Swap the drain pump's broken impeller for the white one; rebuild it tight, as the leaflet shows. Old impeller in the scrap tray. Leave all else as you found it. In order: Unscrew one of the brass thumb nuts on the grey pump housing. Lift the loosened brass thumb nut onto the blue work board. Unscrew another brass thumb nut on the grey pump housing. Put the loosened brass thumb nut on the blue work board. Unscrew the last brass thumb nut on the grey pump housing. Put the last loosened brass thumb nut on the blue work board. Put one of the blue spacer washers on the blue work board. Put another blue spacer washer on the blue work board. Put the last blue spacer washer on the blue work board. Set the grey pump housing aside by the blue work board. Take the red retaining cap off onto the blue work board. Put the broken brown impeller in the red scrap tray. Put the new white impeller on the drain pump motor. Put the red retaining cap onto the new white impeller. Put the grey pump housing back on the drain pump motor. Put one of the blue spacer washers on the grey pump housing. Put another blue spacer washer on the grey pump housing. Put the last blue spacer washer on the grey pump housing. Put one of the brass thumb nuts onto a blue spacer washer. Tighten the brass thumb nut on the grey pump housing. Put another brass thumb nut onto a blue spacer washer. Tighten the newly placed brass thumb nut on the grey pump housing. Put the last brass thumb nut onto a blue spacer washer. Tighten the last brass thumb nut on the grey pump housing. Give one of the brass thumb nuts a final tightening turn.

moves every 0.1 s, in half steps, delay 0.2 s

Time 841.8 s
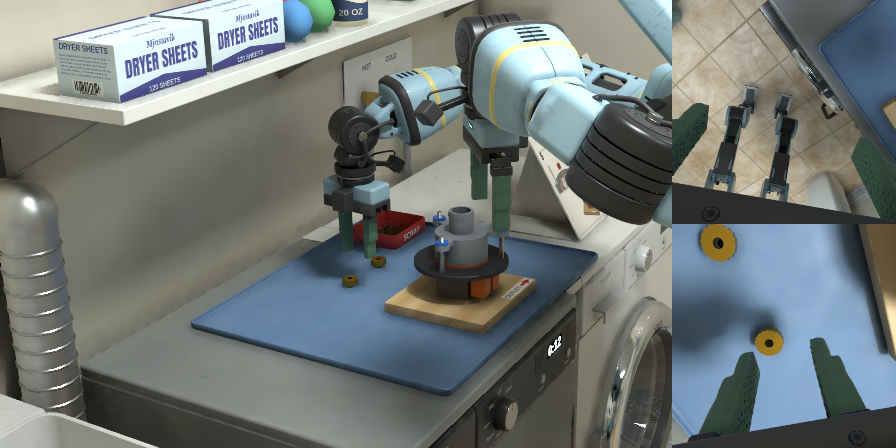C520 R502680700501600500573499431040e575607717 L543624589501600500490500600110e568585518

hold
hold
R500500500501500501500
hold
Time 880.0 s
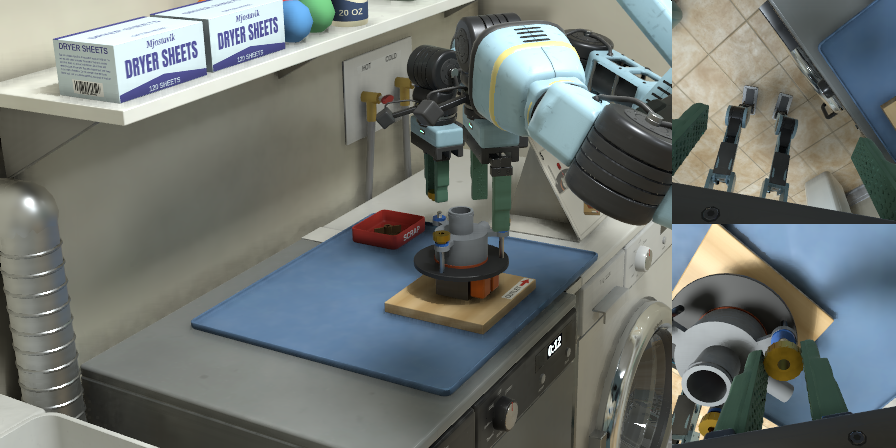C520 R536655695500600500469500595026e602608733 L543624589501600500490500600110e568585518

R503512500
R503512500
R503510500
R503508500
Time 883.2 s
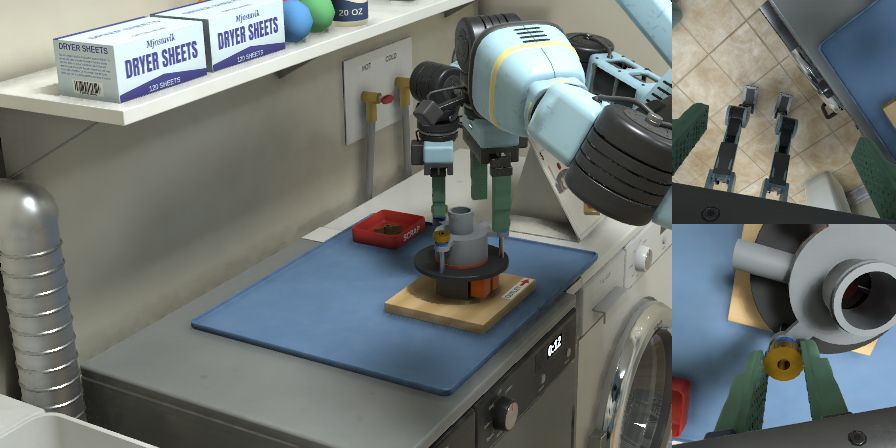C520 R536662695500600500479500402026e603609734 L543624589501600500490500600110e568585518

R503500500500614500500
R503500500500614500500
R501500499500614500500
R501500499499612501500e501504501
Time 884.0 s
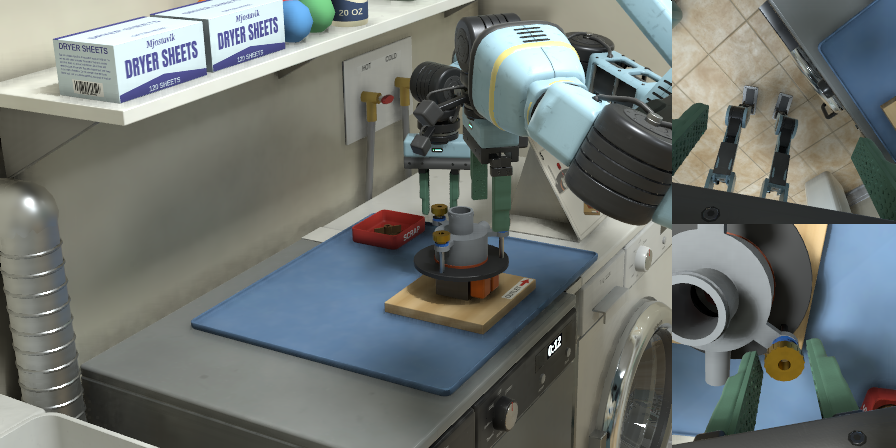C520 R537662695500600500403500525036e603609734 L543624589501600500490500600110e568585518

R500500500500388500500
R500500500500386500500e503506503
R500500500500386500500
R500500500500386500500
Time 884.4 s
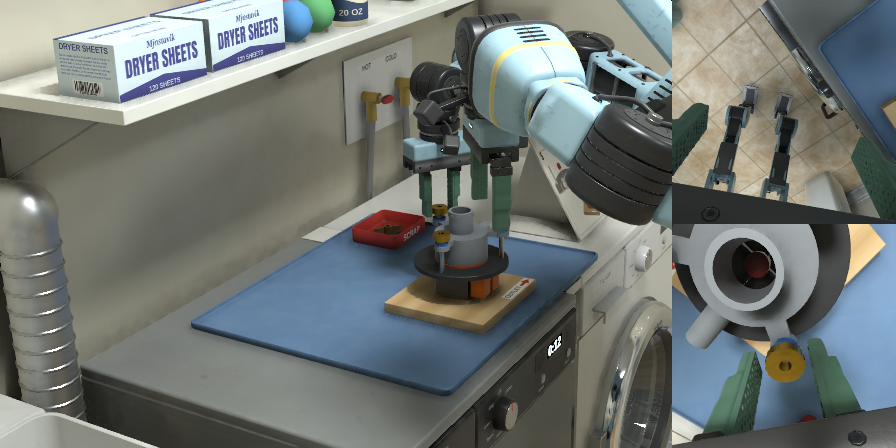C520 R537662695500600500411500454036e603609734 L543624589501600500490500600110e568585518

R500500500500386500500
R500500500500388500500
R500500500500388500500e499510501
R500500500500386500500
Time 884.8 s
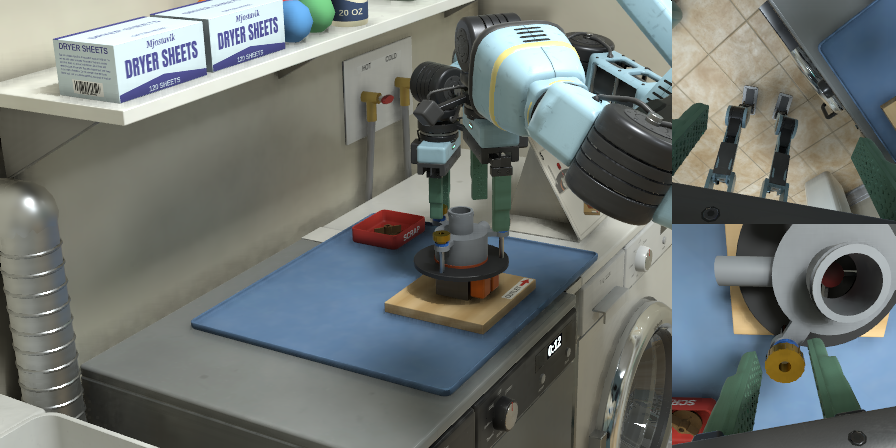C520 R537662695500600500466500406036e603609734 L543624589501600500490500600110e568585518

R500502500500386500500
R499500499500388500500
R500500500500388500500
R500500500500386500500
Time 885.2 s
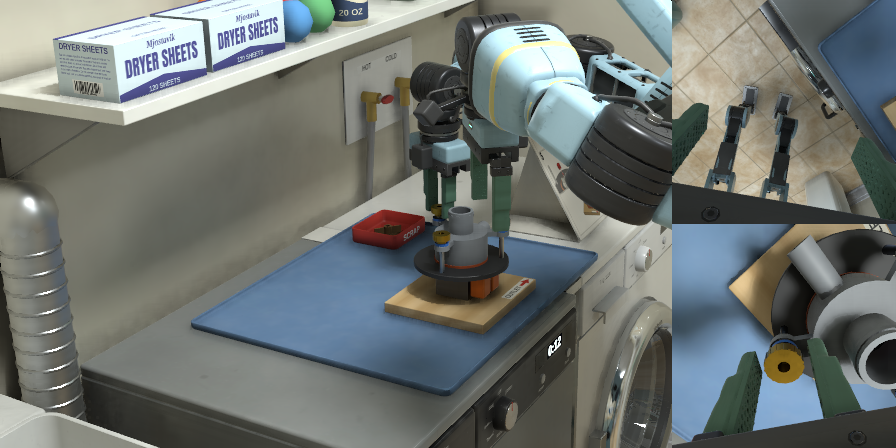C520 R537662695500600500558500418036e603610734 L543624589501600500490500600110e568585518

R500500500500386500500
R500500500500386500500
R500500500500388500500e497506500
R500500500500388500500
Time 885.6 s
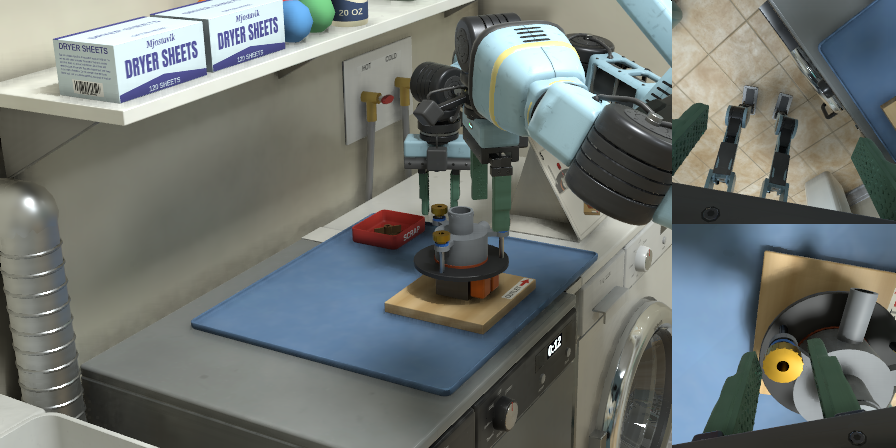C520 R537662695500600500600500490036e603610734 L543624589501600500490500600110e568585518

R500500500500386500500
R500500500500386500500
R500500500500388500500
R500500500500388500500
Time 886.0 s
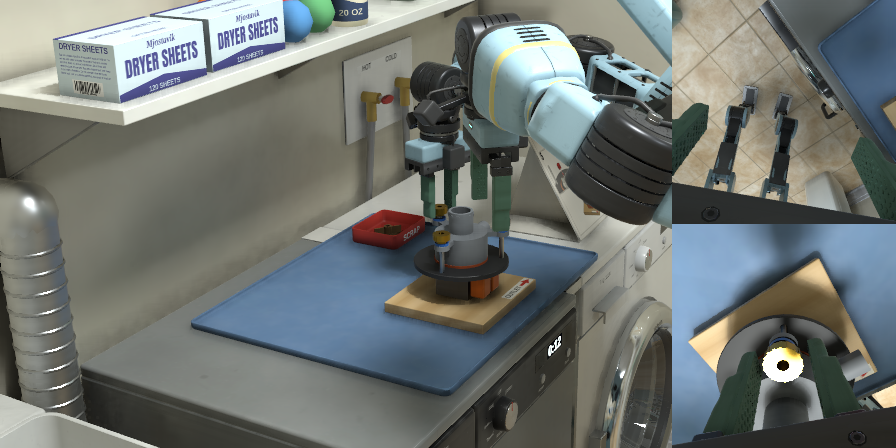C520 R537662695500600500573500569036e603610734 L543624589501600500490500600110e568585518

R500500500501386501500e497506500
R500500500501386501500
R500500500501416499500
R499500501501462499500
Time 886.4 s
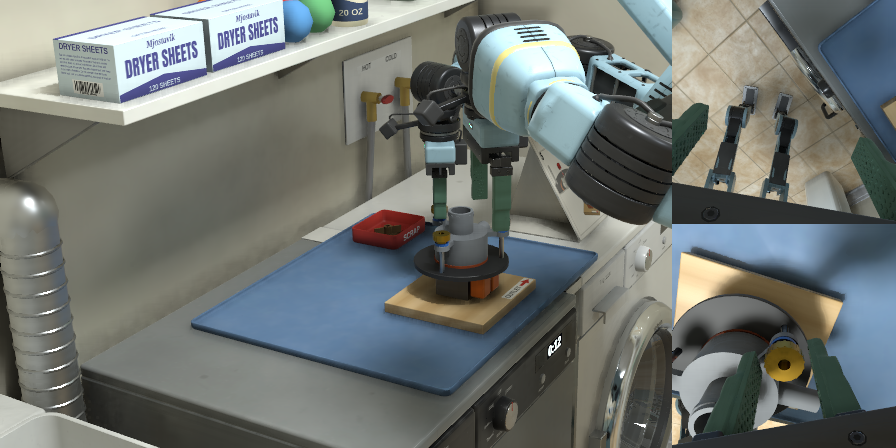C520 R537662695500600500507500600036e603611734 L543624589501600500490500600110e568585518

R500500500500492500500
R500500500
R500500500500502500463
R500500500500530500500
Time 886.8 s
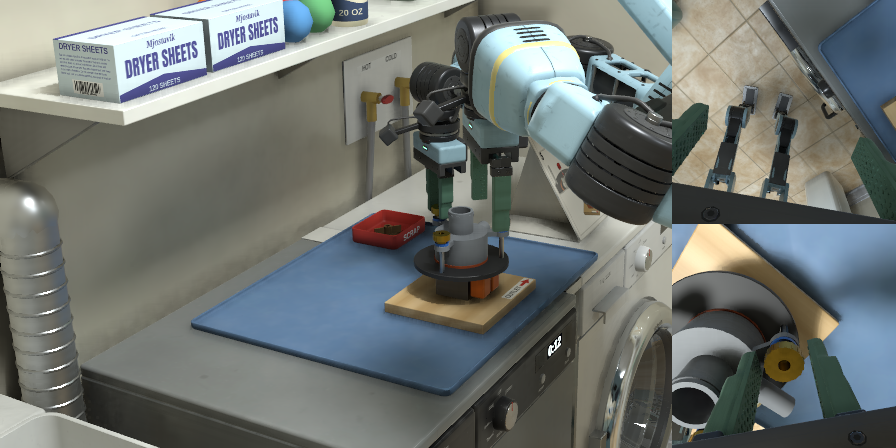C520 R537662695500600500469500595036e603611734 L543624589501600500490500600110e568585518

R500500500500576500500
R499500499500604500500
R499500499500612500500
R500500500500614500500e501504501
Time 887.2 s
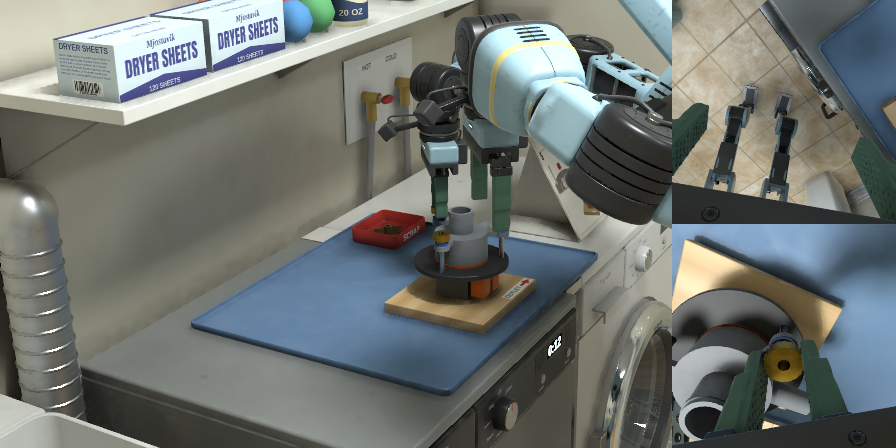C520 R537662695500600500506500600026e603610734 L543624589501600500490500600110e568585518

R500500500500614500500
R500500500500614500500
R500500500500614500500
R500500500500612500500
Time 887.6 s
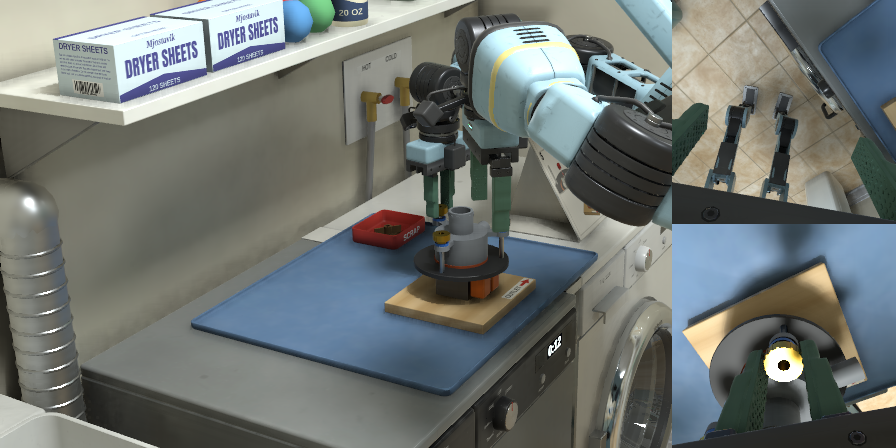C520 R537662695500600500579500561026e603610734 L543624589501600500490500600110e568585518

R500500500500612500500e503504503
R500500500500614500500
R500500500500614500500
R500500500500614500500
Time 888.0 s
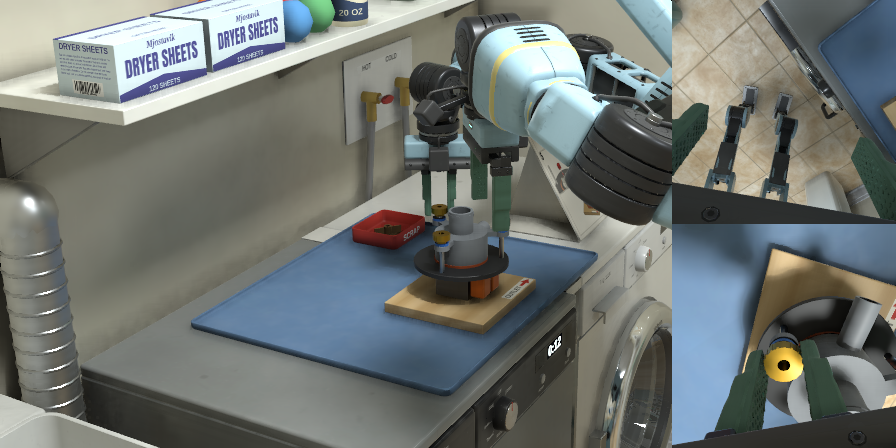C520 R537662695500600500598500481026e603610734 L543624589501600500490500600110e568585518

R500500500500614500500
R500500500500612500500e501502501
R500500500500612500500
R500500500500614500500
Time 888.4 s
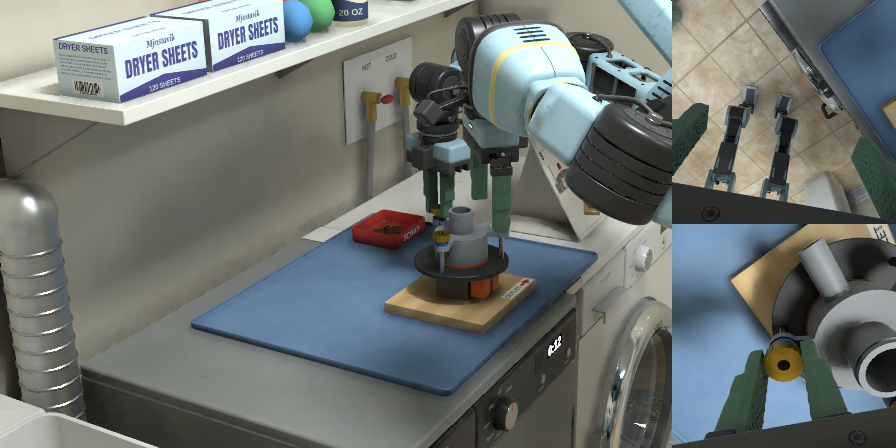C520 R536662695500600500550500413026e603609734 L543624589501600500490500600110e568585518

R500500500500614500500
R500500500500614500500e501504501
R500500500500614500500
R500500500500612500500
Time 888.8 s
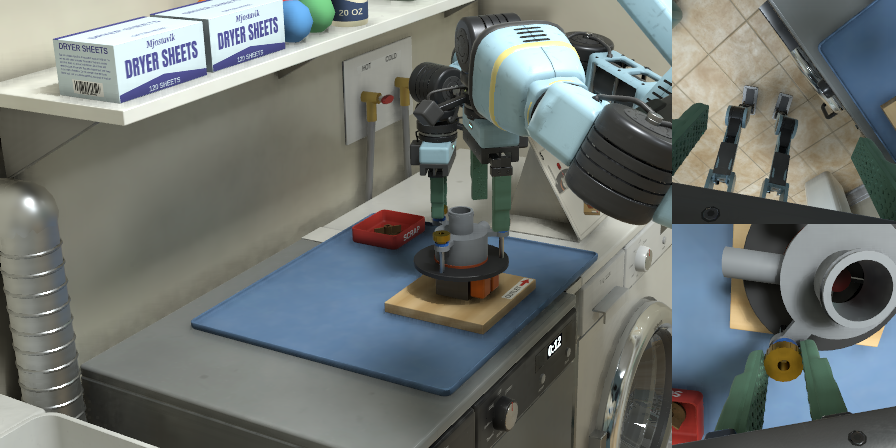C520 R536662695500600500467500406026e603609734 L543624589501600500490500600110e568585518

R500500500500612500500
R500500500500614500500
R500500500500614500500e501502501
R500500500500612500500
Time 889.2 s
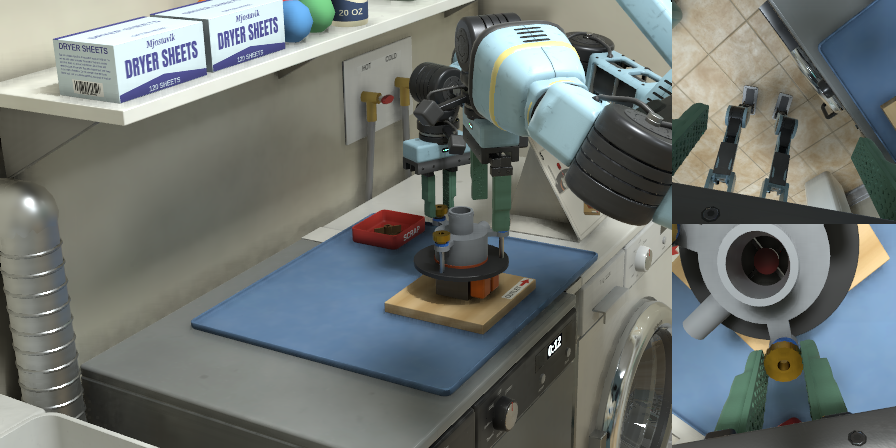C520 R536662695500600500407500462026e603609734 L543624589501600500490500600110e568585518

R500500500500570500510
R500500500500482500500
R500500500500414500500
R499500499500390500500
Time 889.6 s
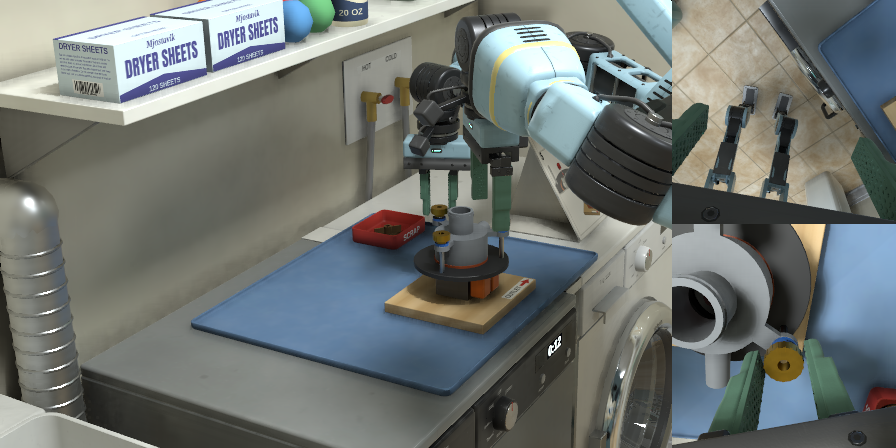C520 R537662695500600500402500521036e603609734 L543624589501600500490500600110e568585518

R499500499500386500500e499506501
R500500500500386500500
R501500501500386500500
R500500500500386500500
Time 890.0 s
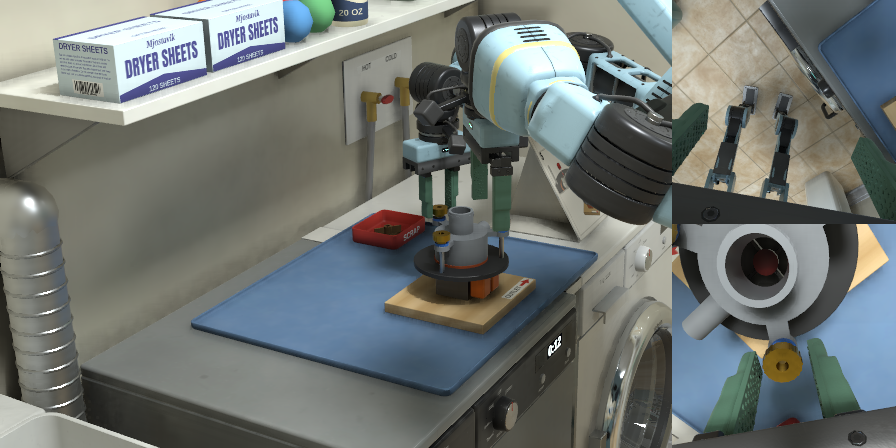C520 R536662695500600500412500452036e603609734 L543624589501600500490500600110e568585518

R500500500500388500500
R500500500500388500500
R500500500500386500500e503506503
R500500500501386501500
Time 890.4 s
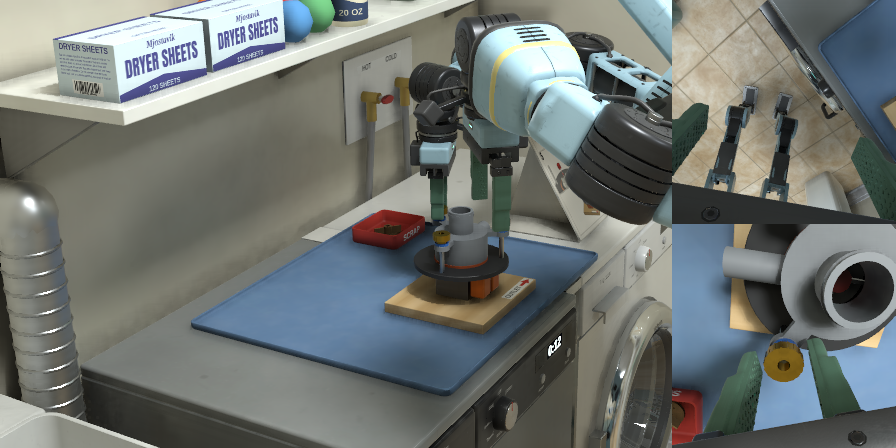C520 R536662695501600500489500401036e603609734 L543624589501600500490500600110e568585518

R500500500500388500500
R500498500500388500500
R500500500500386500500
R500502500500386500500e499510501
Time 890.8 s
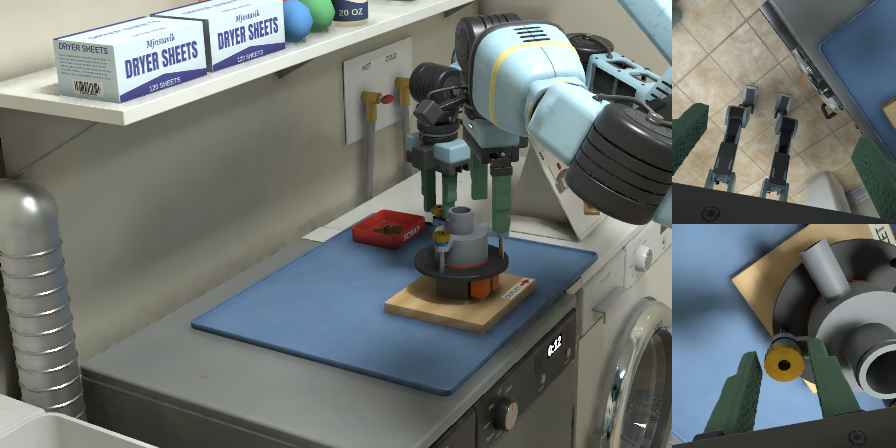C520 R536662695500600500568500426036e603610734 L543624589501600500490500600110e568585518

R500500500500388500500
R500500500500388500500
R500500500500386500500
R500500500500386500500
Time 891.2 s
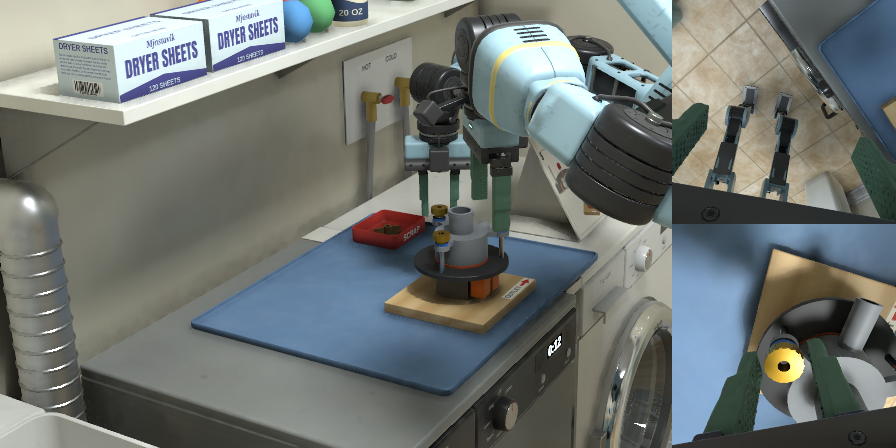C520 R536662695500600500600500502036e603611734 L543624589501600500490500600110e568585518

R500500500500386500500
R500500500500388500500
R500500500500388500500
R500500500500386500500e497506500
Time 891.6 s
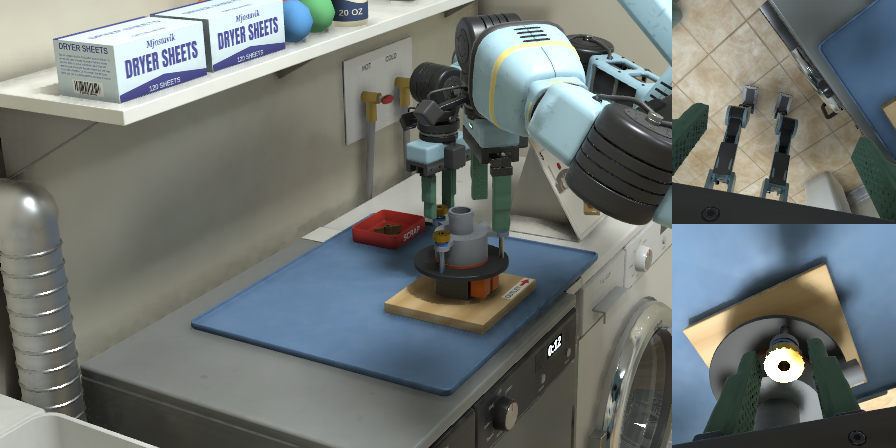C520 R536662695500600500563500577036e603610734 L543624589501600500490500600110e568585518

R500500500501386501500
R500500500503402500500
R500500500500444500500
R500500500500482500500
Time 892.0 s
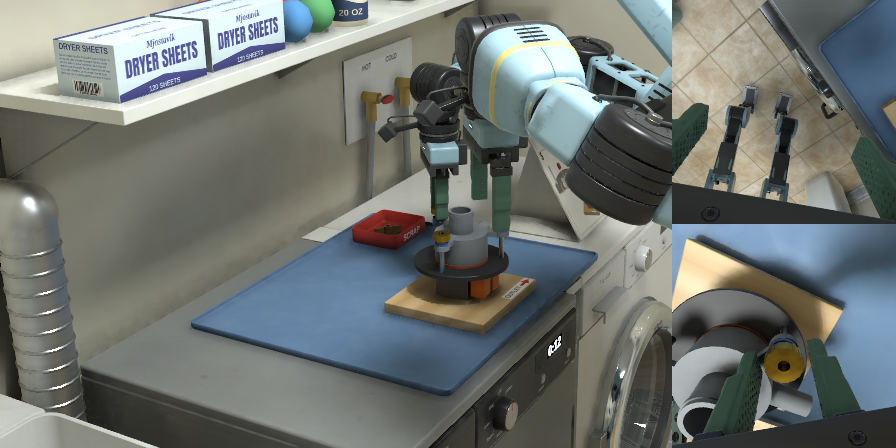C520 R537662695500600500485500599036e603611734 L543624589501600500490500600110e568585518

hold
hold
R500500500500548500464
R500500500500596500500
